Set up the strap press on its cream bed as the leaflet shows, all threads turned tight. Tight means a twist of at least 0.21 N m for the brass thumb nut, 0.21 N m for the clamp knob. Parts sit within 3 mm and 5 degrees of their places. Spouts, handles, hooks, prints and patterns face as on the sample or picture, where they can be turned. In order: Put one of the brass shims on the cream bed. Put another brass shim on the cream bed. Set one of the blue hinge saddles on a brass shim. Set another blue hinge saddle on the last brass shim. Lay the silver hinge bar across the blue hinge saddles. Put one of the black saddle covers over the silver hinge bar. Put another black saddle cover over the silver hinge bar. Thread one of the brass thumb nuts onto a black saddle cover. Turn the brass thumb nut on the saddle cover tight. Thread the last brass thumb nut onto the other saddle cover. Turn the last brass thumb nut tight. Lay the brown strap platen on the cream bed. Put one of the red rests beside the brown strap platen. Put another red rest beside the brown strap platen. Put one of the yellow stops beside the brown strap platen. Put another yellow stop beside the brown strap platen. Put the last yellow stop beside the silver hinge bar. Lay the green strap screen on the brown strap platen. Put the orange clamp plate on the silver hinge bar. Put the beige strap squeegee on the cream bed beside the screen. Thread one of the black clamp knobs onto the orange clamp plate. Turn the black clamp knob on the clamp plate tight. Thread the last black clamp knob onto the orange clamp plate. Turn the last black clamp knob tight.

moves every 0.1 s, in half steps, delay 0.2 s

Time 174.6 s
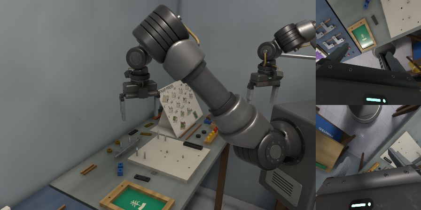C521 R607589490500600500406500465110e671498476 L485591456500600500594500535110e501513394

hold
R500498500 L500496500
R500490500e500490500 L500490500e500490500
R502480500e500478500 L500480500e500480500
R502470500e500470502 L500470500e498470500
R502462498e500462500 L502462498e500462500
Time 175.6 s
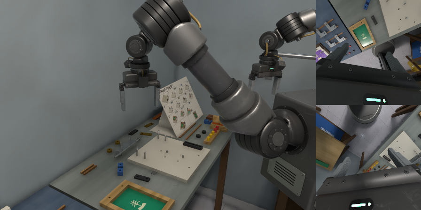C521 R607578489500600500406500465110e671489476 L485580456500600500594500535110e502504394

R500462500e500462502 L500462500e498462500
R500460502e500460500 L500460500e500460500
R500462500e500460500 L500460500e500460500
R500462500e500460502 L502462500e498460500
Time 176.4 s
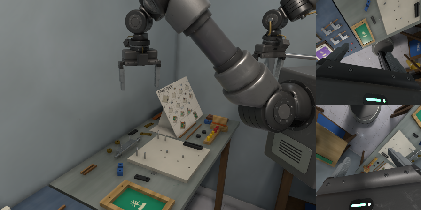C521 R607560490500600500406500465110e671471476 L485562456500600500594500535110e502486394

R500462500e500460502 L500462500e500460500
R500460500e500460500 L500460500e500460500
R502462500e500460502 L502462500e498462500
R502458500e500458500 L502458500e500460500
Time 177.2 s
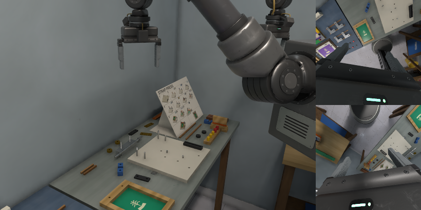C521 R607542489500600500406500465110e672453476 L485544456500600500594500535110e502468394

R500462500e500462502 L500462498e500460500
R502464500e500460502 L502462500e498462500
R502470500e497462504 L502468500e494464501
R500478500e497470506 L500478500e494472501
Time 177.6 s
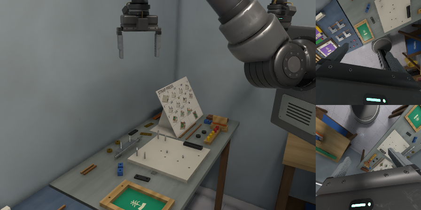C521 R607533489500600500406500465110e671444476 L485536456500600500594500535110e502459394

R500488500 L500488500
L500498500
hold
hold
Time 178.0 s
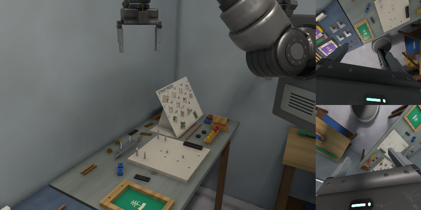C521 R607530489500600500406500465110e671438477 L485532456500600500594500535110e501453394

hold
hold
L500498500 B506500505
B516500513
B527501523
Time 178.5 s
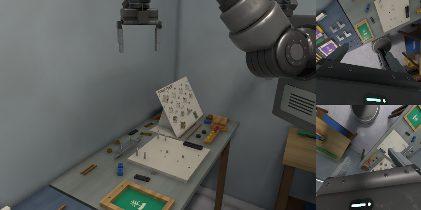C521 R607530490500600500406500465110e671438476 L485532456500600500594500535110e501453394

L492504509 B537501532
B546502538
R493502507 B554502544
B560503549
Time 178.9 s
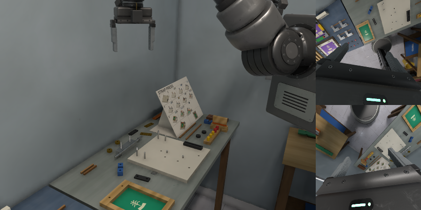C521 R598529497500600500409500459110e662438489 L478531455500600500591500541110e498453396

L498500500 B563503552
R498500498 B566503555
B566503555
B564503554
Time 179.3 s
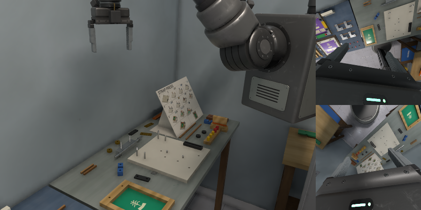C521 R572529514500600500416500446110e638438515 L460532455500600500584500554110e489453399

L498502500 B559503550
B555503546
B548502540
B539502531
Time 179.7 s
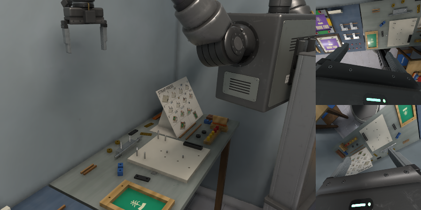C521 R542530528500600500425500433110e607438539 L441532452500600500575500567110e479453400

B529501523
B518501514
R509496497 L508496499 B507501506
R511496498 B501501507
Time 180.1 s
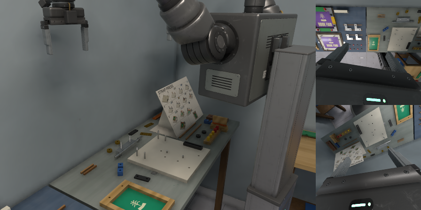C521 R521530534500600500433500426110e585438552 L429532448500600500567500574110e473453400

B499501517
B499501530
L497500495 B498501541
R492502497 L493502495 B498501551
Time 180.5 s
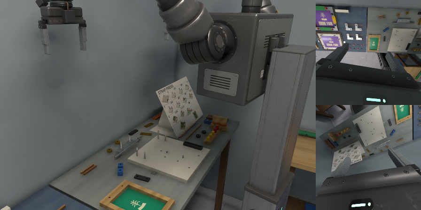C521 R519529534500600500435500424110e581438553 L429532445500600500565500576110e473453399

B499501560
R499498496 L501500496 B499501567
L505498497 B498500572
B497500575
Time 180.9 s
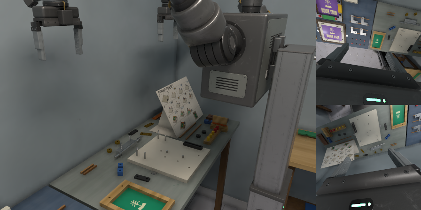C521 R510530522500600500447500415110e569438551 L433532421500600500553500585110e484453382

B497501577
B497501577
B498501575
B498501571
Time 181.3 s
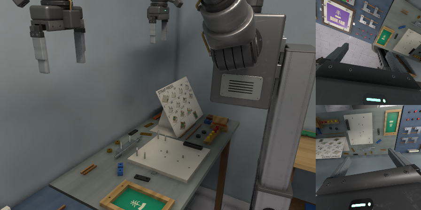C521 R500529502500600500467500406110e551438544 L449532387500600500533500594110e506453361

B498501567
B497501560
R504500503 B498501550
L501498504 B498501541
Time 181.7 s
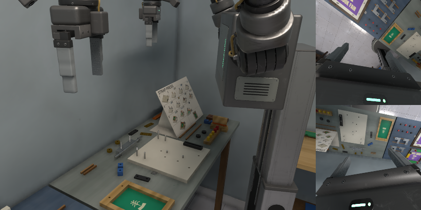C521 R494530482500600500488500401110e535438533 L469532358500600500512500599110e532453345

B499501530
L495500505 B499501518
R497500506
hold
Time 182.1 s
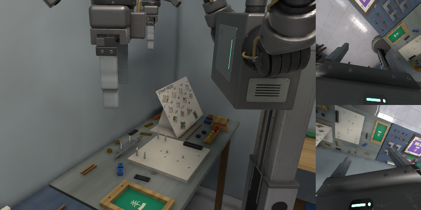C521 R494529469500600500501500400110e527438526 L485532343500600500499500600110e548453339

hold
hold
hold
hold
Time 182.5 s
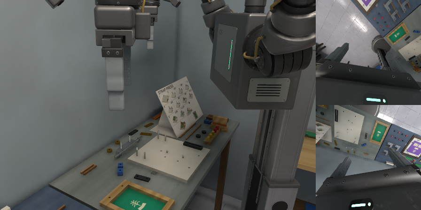C521 R493530469500600500502500400110e527438525 L486532343500600500498500600110e549453338

hold
hold
hold
hold
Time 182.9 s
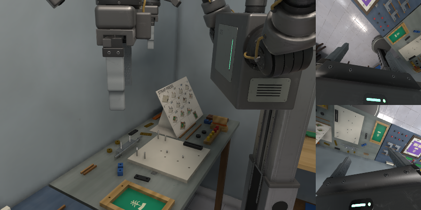C521 R494529469500600500502500400110e527438525 L486532342500600500498500600110e549453338

R500512514500510500482 B500500500
R499526530500522500500
R496548548500538500500
R495568564500554500500
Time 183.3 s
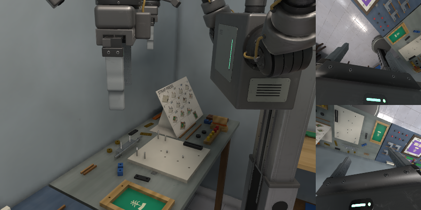C521 R493531470500600500499500400106e526439526 L486532343500600500498500600110e549453338

R494582576500568500500e441542561
R493588580500578500500e437552565
R493590578500586500500e446550556
R496588574500590500500e455548549
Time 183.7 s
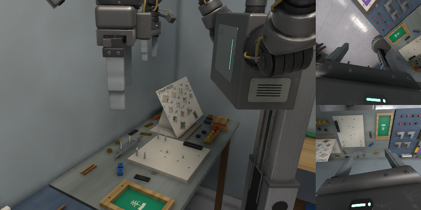C521 R493544483500600500461500408092e517444537 L486532342500600500498500600110e549453338

R496584570500592500500e450562557
R497580566502590500500e447574562
R497580566502592500500e450584567
R495578566500592502500e458590570
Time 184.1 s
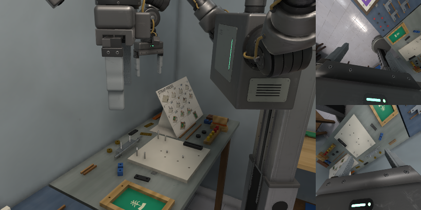C521 R491564499500600500412500452092e505457549 L486532343500600500498500600110e549453338

R495576564500590502500e469588568
R495574564500590500500e479590567
R498572562502592500500e486590562
R496572558502590500500e494592564
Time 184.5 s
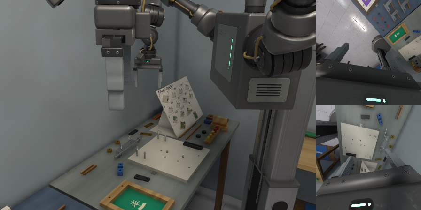C521 R490581513500600500402500519092e496476564 L486532343500600500498500600110e549453338

R496572558500590500500e504588563
R496572560500590500500e514588565
R496572562502590500500e519582558
R496574560502590502500e524570553
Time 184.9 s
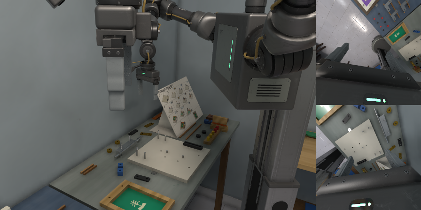C521 R489597527500600500437500577092e495496579 L486532343500600500498500600110e549453338

R496574560500590502500e532574552
R496574560500590500500e535574548
R497576564500592500500
R495578564500592502500
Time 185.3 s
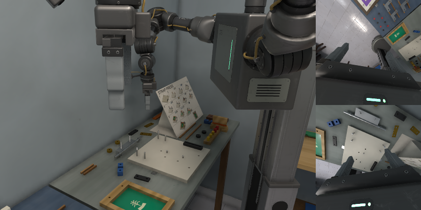C521 R488614540500600500500500600092e500513591 L486532343500600500498500600110e549453338

R495582566500590502500
R495584568502590500500
R496586570502590500500e529548519
R496588572500588500500e530546517
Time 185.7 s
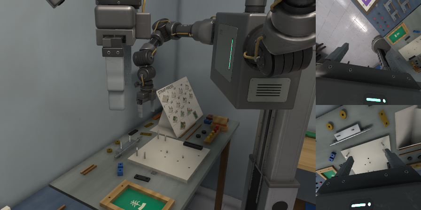C521 R487631554500600500565500576092e508527600 L486532343500600500498500600110e549453338

R494588572500582502500e528550513
R495586570500574502500e521548506
R496574562500560500500
R496562550500546500500
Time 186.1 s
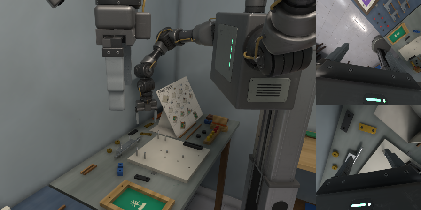C521 R485651570501600500598499520092e514538603 L486532343500600500498500600110e549453338

R496542534500530502500
R499526520502518502500
R500512510
R500504502500502500500
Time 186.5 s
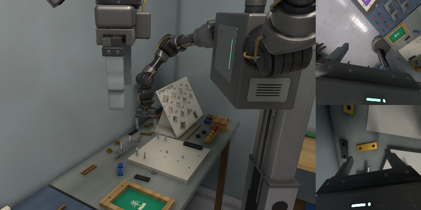C521 R485665582501600499599499483092e517546603 L486532343500600500498500600110e549453338

hold
hold
R500504500
R500510502
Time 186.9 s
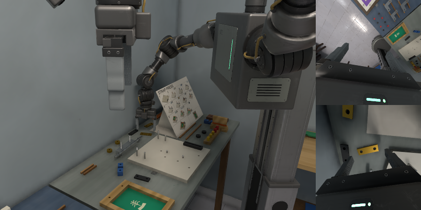C521 R485666583500600500598500479092e517548602 L486532343500600500498500600110e549453338

R499520504500498500500
R499528506
R501530504
R500524502
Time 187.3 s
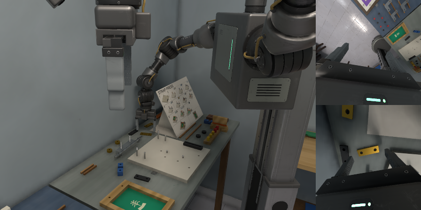C521 R484669583500600500598500480092e516549602 L486532343500600500498500600110e549453338

R500518498
R500512498500500502500
hold
hold
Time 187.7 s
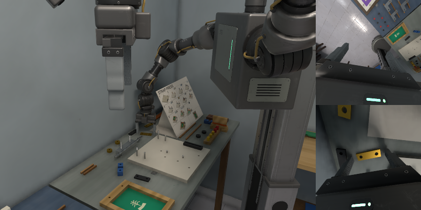C521 R484674584500600500598500480092e515553599 L486532343500600500498500600110e549453338

hold
R500500500500500500460
R500500500500500500460
R500500500500500500460
R500500500500500500460
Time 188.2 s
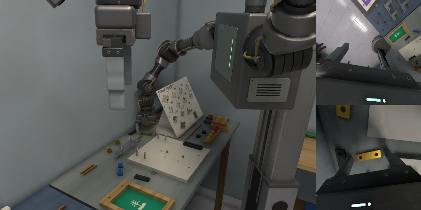C521 R484675584500600500598500480092e516554599 L486532343500600500498500600110e549453338

R500500500500500500460
R500500500500500500490
R500500500500500500490
R500500500500500500490
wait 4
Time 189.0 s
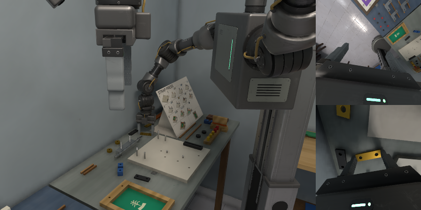C521 R484675584500600500598500480070e516554599 L486532343500600500498500600110e549453338

R500484498
R500466490500502500500
R498452465500506500500e496468510
R497442435500508500500e482468499
R495444410500512498500
R493452393500514500500
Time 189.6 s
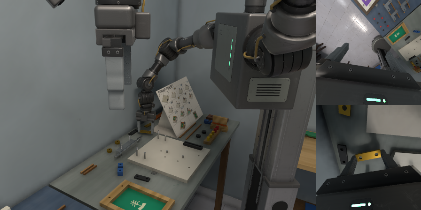C521 R484669580499600499598500478070e516549601 L486532343500600500498500600110e549453338

R492462389500516500500
R493466385500518500500
R493472383500518498500e439504437
R493476381500516498500
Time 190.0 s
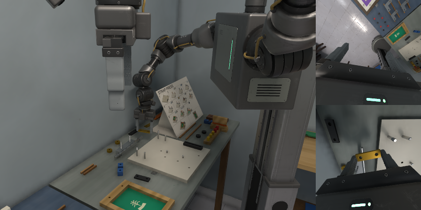C521 R483658559499600500595501468070e509547596 L486532343500600500498500600110e549453338

R493482385500516500500
R494488388500514500500
R498496404500512500500
R497504422500508500500e468516434
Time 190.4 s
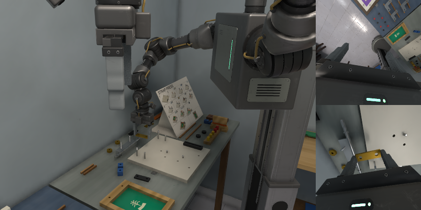C521 R482653533500600500590500456070e497549581 L486532343500600500498500600110e549453338

R498512451498504500500e481510456
R498514475498504500500
R499510492
hold
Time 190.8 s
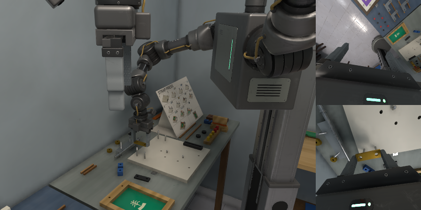C521 R481654516500600500587500451070e490552567 L486532342500600500498500600110e549453338

hold
hold
hold
R500504498
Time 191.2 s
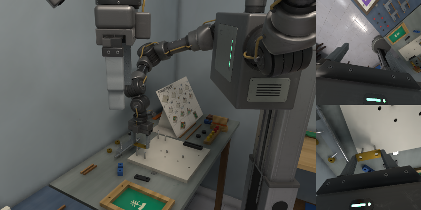C521 R481655515500600500586500450070e490553566 L486532343500600500498500600110e549453338

R500508498
R500510500
R500510500
R500508500
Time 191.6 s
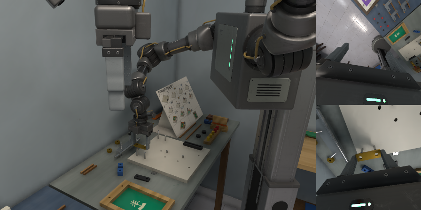C521 R481656514500600500586500450070e490554566 L486532343500600500498500600110e549453338

R500506500
R500506500
R500506500
R500508500
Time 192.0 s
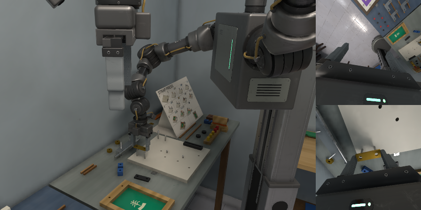C521 R481658514500600500586500450070e490555565 L486532343500600500498500600110e549453338

R500510500
R502510500
R502510500
R500510500
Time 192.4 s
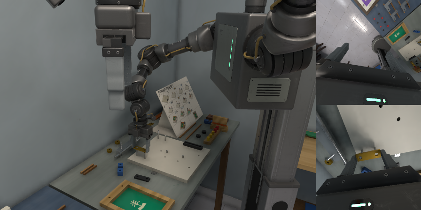C521 R481660514500600500586500450070e490557565 L486532343500600500498500600110e549453338

R500508500
R500506500
R500506500
R500500500
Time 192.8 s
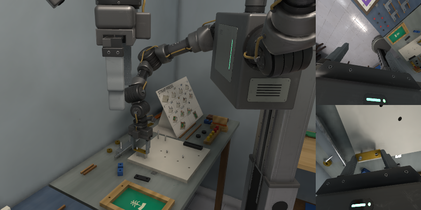C521 R481662514500600500586500450070e491558565 L486532343500600500498500600110e549453338

hold
hold
hold
hold
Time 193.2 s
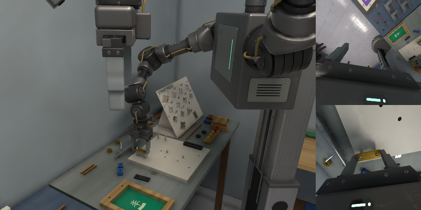C521 R481662514500600500586500450070e491558565 L486532343500600500498500600110e549453338

hold
hold
R498500502
R496502501500498500500
R498502498
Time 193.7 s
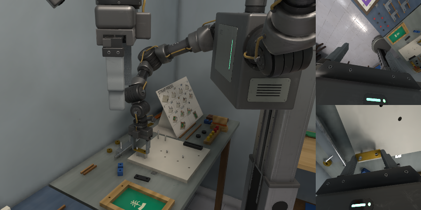C521 R481662514500600500586500450070e491558565 L486532343500600500498500600110e549453338

R499502496
R503502496500500500500
R505502497
R504502501
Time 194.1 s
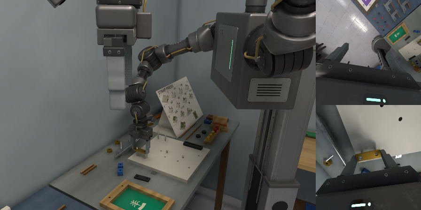C521 R481662514500600500587500450070e491558564 L486532343500600500498500600110e549453338

R502502502
hold
R498504500
R498506500
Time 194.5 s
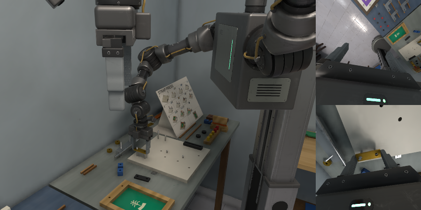C521 R481662514500600500587500450070e491558565 L486532342500600500498500600110e549453338

R498510500
R498512500
R498500500
hold
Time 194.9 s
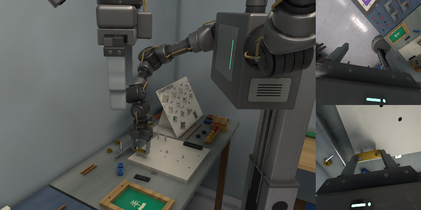C521 R481662514499600501587501450070e491558564 L486532343500600500498500600110e549453338

hold
R500500500
hold
hold
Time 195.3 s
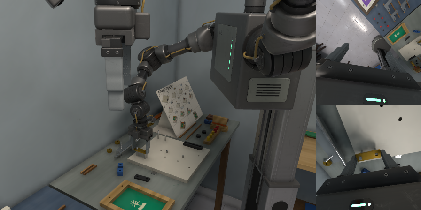C521 R481662514500600500587500450070e491558564 L486532343500600500498500600110e549453338

hold
R499502504
R497502504
R496502499
R496504497
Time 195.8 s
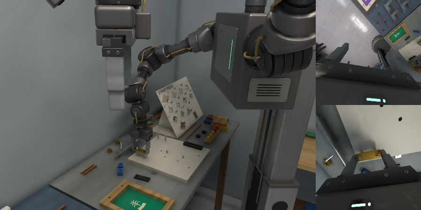C521 R481662514500600500587500450070e491558565 L486532343500600500498500600110e549453338

R499502494
R503502494
R504502499
R504502501
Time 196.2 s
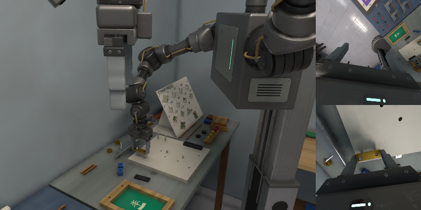C521 R481662514500600501587500450070e491558564 L486532343500600500498500600110e549453338

R502504500
R500506500
R498510500
R498514500
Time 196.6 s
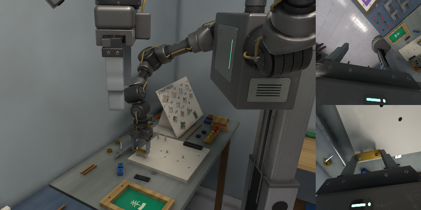C521 R481662514499600500587501450070e491558565 L486532342500600500498500600110e549453338

R498500500500500500500
hold
hold
R500500500
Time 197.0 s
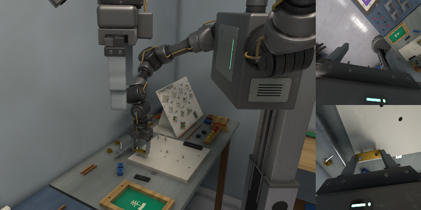C521 R481662514499600501587501450070e491559564 L486532343500600500498500600110e549453338

hold
hold
R500500500
R502502502
